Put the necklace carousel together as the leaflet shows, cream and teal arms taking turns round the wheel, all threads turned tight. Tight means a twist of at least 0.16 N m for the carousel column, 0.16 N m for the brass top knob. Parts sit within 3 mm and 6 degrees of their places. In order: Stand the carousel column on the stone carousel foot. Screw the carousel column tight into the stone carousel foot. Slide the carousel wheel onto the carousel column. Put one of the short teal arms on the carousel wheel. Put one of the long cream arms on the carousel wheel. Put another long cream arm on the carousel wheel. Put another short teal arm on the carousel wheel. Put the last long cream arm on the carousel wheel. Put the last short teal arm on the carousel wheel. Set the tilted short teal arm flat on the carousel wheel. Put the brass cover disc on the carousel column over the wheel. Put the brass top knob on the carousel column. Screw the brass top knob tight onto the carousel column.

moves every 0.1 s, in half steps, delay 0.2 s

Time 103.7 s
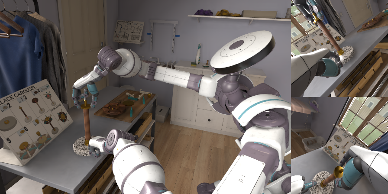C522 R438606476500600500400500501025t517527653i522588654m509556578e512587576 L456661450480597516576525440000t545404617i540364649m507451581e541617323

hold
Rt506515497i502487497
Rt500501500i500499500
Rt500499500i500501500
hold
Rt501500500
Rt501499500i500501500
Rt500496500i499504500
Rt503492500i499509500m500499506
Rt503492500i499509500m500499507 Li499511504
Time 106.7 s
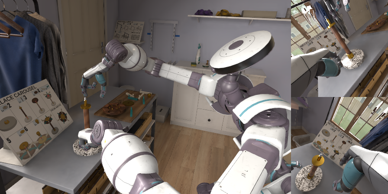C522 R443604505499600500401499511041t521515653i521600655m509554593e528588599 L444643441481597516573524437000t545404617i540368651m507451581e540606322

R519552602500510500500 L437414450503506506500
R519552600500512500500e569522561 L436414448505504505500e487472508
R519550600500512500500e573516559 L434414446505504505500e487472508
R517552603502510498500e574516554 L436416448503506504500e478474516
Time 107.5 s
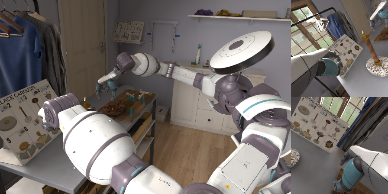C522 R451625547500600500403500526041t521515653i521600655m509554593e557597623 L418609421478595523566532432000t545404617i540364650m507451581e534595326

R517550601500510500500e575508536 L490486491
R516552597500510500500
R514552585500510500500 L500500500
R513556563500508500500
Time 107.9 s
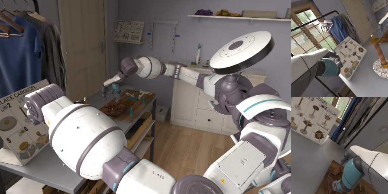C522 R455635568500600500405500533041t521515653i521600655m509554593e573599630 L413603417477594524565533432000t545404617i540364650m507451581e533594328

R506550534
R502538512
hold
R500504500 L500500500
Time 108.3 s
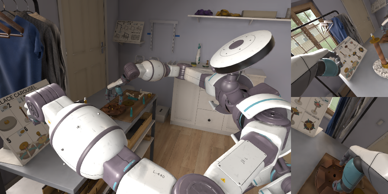C522 R457646578500600499407500537041t521515653i521600655m509554593e579601632 L413603417477594523566533432000t545404617i540364650m507451581e533594328

hold
hold
hold
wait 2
R502498498
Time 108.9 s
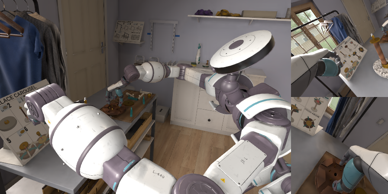C522 R457647579500600500407500537041t521515653i521600655m509554593e579601632 L413603417477594523566533432000t545404617i540364650m507451581e533594328

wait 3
Rt500499501i500503500
Rt500486501i501517497m499504512
Rt500465496i503535491m497530538
Rt500452485i507544484m497575544
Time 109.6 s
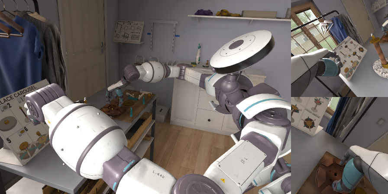C522 R457647578500600500407500537044t521514653i521602655m509555594e579601632 L413603417477594523566533432000t545404617i540364650m507451581e533594328

Rt499457478i507538482m498589526
Rt500474481i505525484m500567501
Rt501490490m501532493
Rt501497496i501505496m501516493
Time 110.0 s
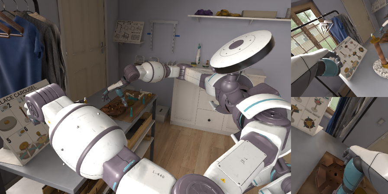C522 R457647578500600500407500537119t521461637i528652637m505636641e579601632 L413603417477594523566533432000t545404617i540364650m507451581e533594328

Rt500499498
R500510500t500503501i500497503m500501501
R498526498t500502501i500499501m500499501
R498542498t500507505i500495503m500496502
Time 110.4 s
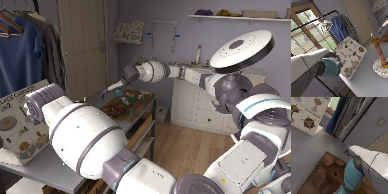C522 R457647578500600500407500537119t522456630i530659631m506659632e579601632 L413603417477594523566533432000t545404617i540364650m507451581e533594328

R498544498t500502501i500498502m500499501
R500542500t500505503i500497502m500498501
R500536500t500499499i500502499m500501500
R500528500i500501500m500501500
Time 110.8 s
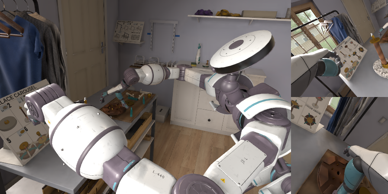C522 R457655578500600500407500537119t521461634i530655634m506656635e579603632 L413603417477594523566533432000t545404617i540364650m507451581e533594328

hold
hold
hold
R500502500502500502500t500499500i500497503m500497503
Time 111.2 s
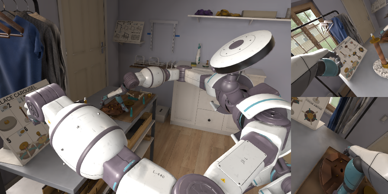C522 R457659578500600499407501537119t521460633i530656634m506657635e579604632 L414603417477594523566533432000t545404617i540364650m507451581e533594328

Ri500493506m500493506
Ri500490508m500490508
Ri500489509m500489509
Ri500489508m500489508
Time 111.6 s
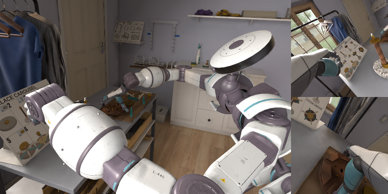C522 R457659578500600500407500537119t521459632i529652638m506652639e579604632 L413603417477594523566533432000t545404617i540364650m507451581e533594328

Ri500494505m500489508
Rt500503502i500498501m500499501
Rt500508505i500496501m500502498
hold
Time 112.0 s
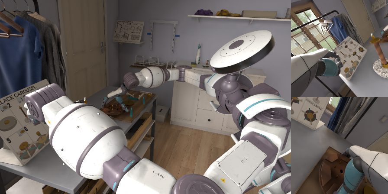C522 R457659578500600500407500537119t521458632i530643646m506641649e579604632 L413603417477594523566533432000t545404617i540364650m507451581e533594328

Rm500500499
hold
hold
hold
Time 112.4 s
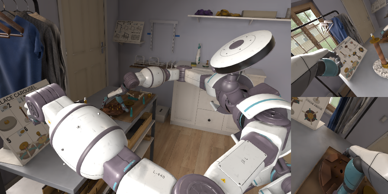C522 R457659578501600500407500537119t521460633i530644645m506643647e579604632 L414603417477594524566533432000t545404617i540364650m507451581e533594328

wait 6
R498490500e498490500
R498476500
R500466500
R502462498i500498501m500499500
R499460494500498500500t500501501i500498501m500498500
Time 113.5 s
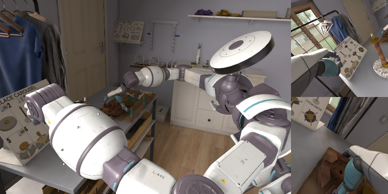C522 R457656578500600500407500537119t522465636i530641646m506643647e579602632 L413603417477594523566533432000t545404617i540364650m507451581e533594328

R498458486500496500500t500502502i500498501m500498501
R496462478500496500500t500498502i500501501m500498502
R497476484t500502504i500499502m500497503
Rt500506504i500497502m500496503
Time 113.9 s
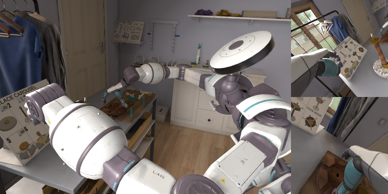C522 R457648576500600500406500535119t522466638i530638647m506641647e577601632 L413603417477594523566533432000t545404617i540364650m507451581e533594328

R500500500t500510505i500494503m500496503
R500500500t500510506i500495503m500496503
Rt500510506m500496502
Rt500506502i500495502
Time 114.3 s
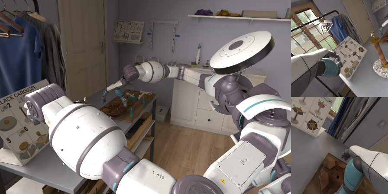C522 R456645575500600500406500535119t521474644i529635650m506637651e577601632 L413603417477594523566533432000t545404617i540364650m507451581e533594328

Rt500499499i500499500
Rt500499500i501504498m500503499
R503506504t500495498i501509495m500507496
R503512508500502500500t500494497i500510494m500510494
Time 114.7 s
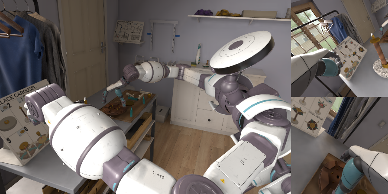C522 R456645575500600500406500535119t521480647i529632652m506633653e577601632 L413603417477594523566533432000t545404617i540364650m507451581e533594328

R506514511t500491494i500511492m500511492
R506514511500502500500t503489494i500511492m500511492
R506514511500502500500t499489492i500511491m500511491
R504516510t499489490i500511491m500510491
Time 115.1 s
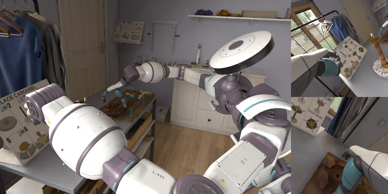C522 R457648576500600500407500536119t522471644i530644644m506645645e578601632 L413603417477594523566533432000t545404617i540364650m507451581e533594328

R503510506500502500500
hold
R500500500
hold
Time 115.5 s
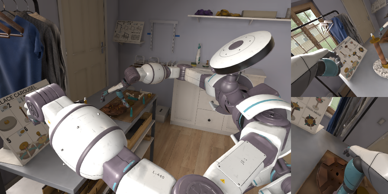C522 R458650578500600500407500537119t521459633i530656634m506657635e579602633 L413603417477594523566533432000t545404617i540364650m507451581e533594328

R500510500
R500522500
R500530500
R500532502
R500530500
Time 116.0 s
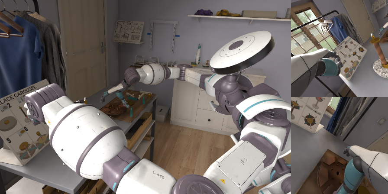C522 R458653578500600500407500537119t521459633i530657634m506657635e580603633 L413603417477594523566533432000t545404617i540364650m507451581e533594328

R500528500
R500518500
hold
R500502500
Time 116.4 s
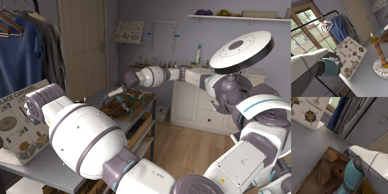C522 R458659578500600500407500537119t521459633i530657634m506657635e580604633 L413603417477594523566533432000t545404617i540364650m507451581e533594328

Rt500501500
hold
Rt500504505i500496503m500497502
Rt500508509i500492507m500494506
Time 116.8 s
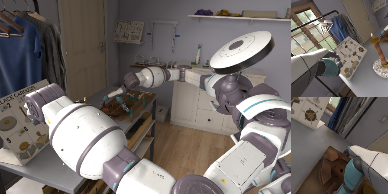C522 R458659578500600500407500537119t521458632i530657634m506657635e580604632 L413603417477594523566533432000t545404617i540364650m507451581e533594328

Rt500512509i500490508m500491508
Rt500505504i500489509m500490509
Rt500498496i500489508m500489508
Rt500498497i500498501m500495504
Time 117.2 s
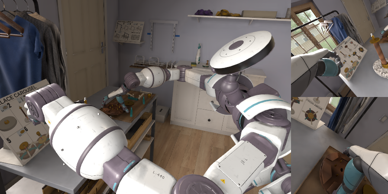C522 R458658578500600500407500537119t521464638i530649642m506648643e580604632 L414603417477594524566533432000t545404617i540364650m507451581e533594328

Rt500506503i499497500m500501498
R502504500500500500500t500509506m500504496
Rt500510508i500497501m500501498
Rm500498501
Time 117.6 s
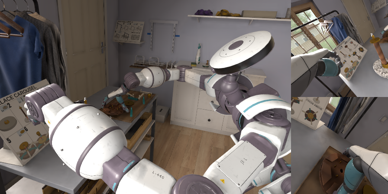C522 R458659578500600500407500537119t522463636i530646643m506647644e580604632 L414603417477594523566533432000t545404617i540364650m507451581e533594328

Rm500497502
Rt499505503
Ri499495503
Rt499504502m500498501
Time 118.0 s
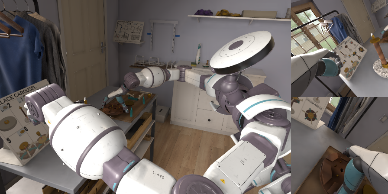C522 R458659578500600500407500537119t522467641i530646643m506646645e580604632 L413603417477594523566533432000t545404617i540364650m507451581e533594328

Rt500501501i500499501m500499500
Rt501498499i500501499m500501499
hold
Rt500497499i500501499m500501499
Rt500499500i500501499m500502499
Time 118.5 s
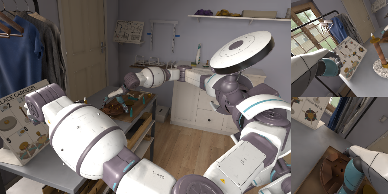C522 R458659578500600500407500537119t522466640i530648642m506647644e580604633 L413603417477594523566533432000t545404617i540364650m507451581e533594328

Rt500497496i500503497m500503497
Rt500496493i500507494m500507494
Rt500493489i500509491m500510490
Rt500495492
Rt500495493
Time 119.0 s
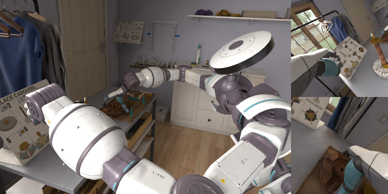C522 R458659578500600500407500537119t521460633i530654636m506654637e580604632 L414603417477594523566533432000t545404617i540364650m507451581e533594328

Rm500502499
Rt502494493
Rt503494493
Rt504494493
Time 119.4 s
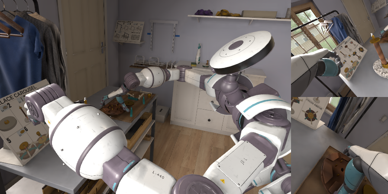C522 R458659578500600500407500537119t519458631i530658632m506659633e580604632 L413603417477594523566533432000t545404617i540364650m507451581e533594328

R500494500t503497497i499501500
R500488500500496500500t502498499
R500488500500490500500t501500500
R500492500500482500500t501501501
R500496500500474500500
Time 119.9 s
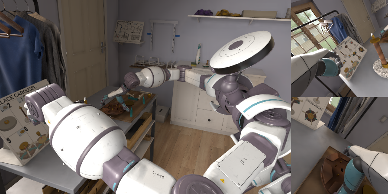C522 R458658578500600500406500535119t521456630i530659632m506659633e580604633 L413603417477594523566533432000t545404617i540364650m507451581e533594328

R500498502500468500500
R500498502498464500500
R500498502498464500500
R500500500498464500500
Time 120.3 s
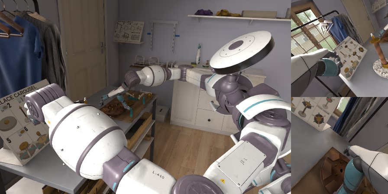C522 R458657578500600501401500517119t521457631i530659632m506659633e584603634 L413603417477594524566533432000t545404617i540364650m507451581e533594328

R500502500500464500500e511488504
R500504500500470500500
R500504500498476500500
R502510500498486500500
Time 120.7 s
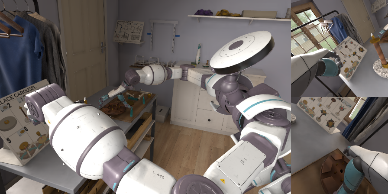C522 R458657578500600501400501491119t522457631i530659632m506659633e586601635 L413603417477594523566533432000t545404617i540364650m507451581e533594328

R500514502500494500500
R500512500500498500500
R500506500
hold
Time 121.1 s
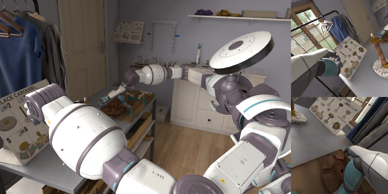C522 R458659578500600500402500482119t522457631i530659632m506659633e586602635 L413603417477594523566533432000t545404617i540364650m507451581e533594328

hold
Rt500501501i500498502m500499501
Rt500505504i500494505m500495505
Rt500507508i500491508m500492508
Rt500511510i500490509m500490509
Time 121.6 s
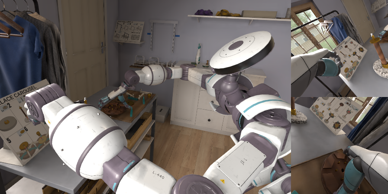C522 R458659578501600500402501482119t521457631i529656634m506658635e586602635 L413603417477594523566533432000t545404617i540364650m507451581e533594328

Rt500512509i500489509m500489509
Rt500513508
Rt500510507i500498501m500497501
Rt500505504i500495502m500497500
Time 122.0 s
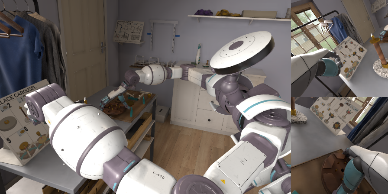C522 R458658578500600500402500482119t521464639i529648643m506649645e586602635 L414603417477594524566533432000t545404617i540364650m507451581e533594328

Rt500500498i500494502
Rt500500497i500493503m500495501
Rt499503501i500492504m500494502
Rt503504503
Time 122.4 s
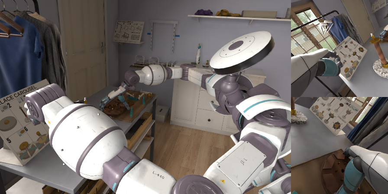C522 R458659578500600500402500482119t519466640i530646643m506647644e586602635 L413603417477594523566533432000t545404617i540364650m507451581e533594328

Rt505504503m500494502
Ri500492504
Rt500503501i500495502m500497501
R500502500t498500500i500499500m500499500
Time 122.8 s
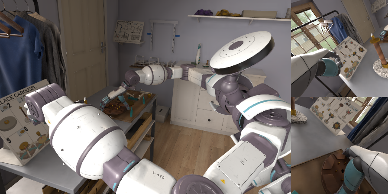C522 R458659578500600500402500482119t523468641i530645644m506646644e587602635 L414603417477594523566533432000t545404617i540364650m507451581e533594328

R500500500t498499499i500500499m500501499
R500498500t498498499i500500499m500501499
R498496500t499497499i500501500m500501499
Rt499497499i500501500m500501499
R500498500t500496494i500504497m500503496
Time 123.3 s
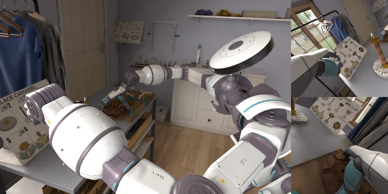C522 R458659578500600500402500482119t522466640i530647642m506649643e586602635 L413603417477594523566533432000t545404617i540364650m507451581e533594328

Rt500499498i500497502m500498501
Rt500508504i500493505m500494505
Rt500506506i500489508m500490508
Rt500501500i500497501m500500499
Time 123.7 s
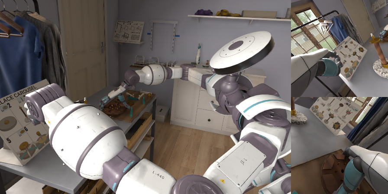C522 R458658578500600500402500482119t522463638i530646644m506648643e586601635 L413603417477594523566533432000t545404617i540364650m507451581e533594328

Rt500508503i500492502m500498498
Rt500518508i500487503m500496498
Rt500523511i499484505m500492502
Rt499519508m500492502
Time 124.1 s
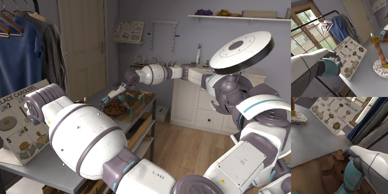C522 R458658578500600500402500482119t522468641i530642645m506645643e586601635 L413603417477594523566533432000t545404617i540364650m507451581e533594328

Rt500522509i499482507m500489505
Rm500489504
Rt500521508
R500504500
R500498500
R500486500
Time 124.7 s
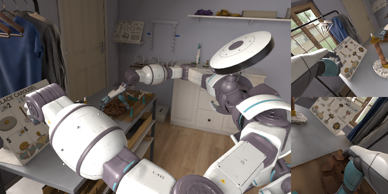C522 R458658578500600500402500482119t522470643i530642646m506644645e586601635 L414603417477594523566533432000t545404617i540364650m507451581e533594328

R500472500
R500462498
R499460496t499522507i500483505m500487504
R499464492t501520505i500487504m500494503
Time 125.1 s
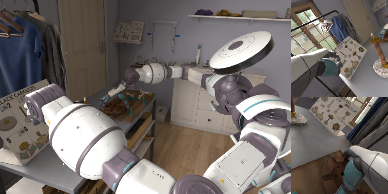C522 R458653578500600500402500482119t521479647i529631650m506637647e586601635 L413603417477594523566533432000t545404617i540364650m507451581e533594328

R495458483t501517504i500487505m500490506
R492444465500498500500t501516503m500491505
R493440457t500486498i501515497m500504502
R495462468t500479497
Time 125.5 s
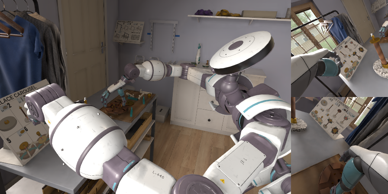C522 R458644574500600500402500482095t522504653i529614656m506625653e584600634 L413603418477594523566533432000t545404617i540364650m507451581e533594328

R498488490
hold
hold
R500500500i499500500m500499500
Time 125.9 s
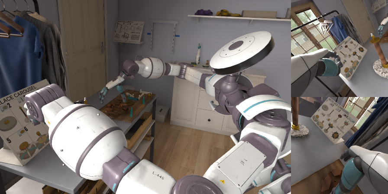C522 R457639570500600500402500481119t522484650i530633652m506633653e581599633 L413603417477594523566533432000t545404617i540364650m507451581e533594328

Rt500501500i497499500m500482500
Rt500502501i495498501m500443484
Rt500503501i493497501m502428455
R500500500t500502501m503448448
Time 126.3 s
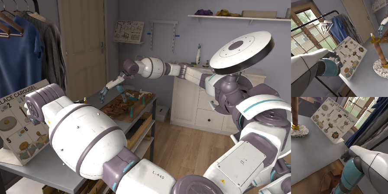C522 R457639570500600500402500481115t522484651i527632652m506607651e581599633 L413603417477594523566533432000t545404617i540364650m507451581e533594328

hold
Rm501495487
Rm500498492
Rm500499494
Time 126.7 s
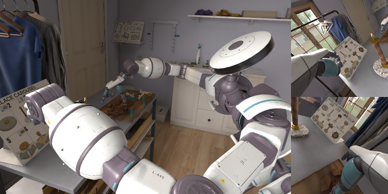C522 R457639570500600500402500481086t522486651i522630653m508555599e581599633 L413603417477594523566533432000t545404617i540364650m507451581e533594328

R500500502t499508502i499492502m500500495
R508502511501492504500t499511502i499488502
R516504522499484506500t500513501i500487501
R524506536496474511500t500512500i500489500
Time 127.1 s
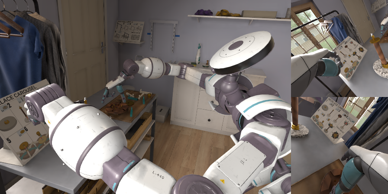C522 R457639571500600500402500479075t521492653i521622654m508554593e582599633 L413603417477594523566533432000t545404617i540364650m507451581e533594328

R530506546494468513500t500510500i500490500
R533506553494464515500t500510500i500490500
R536508555492462514500t500511500i500489500
R534508555490462514500t500511500i500489500
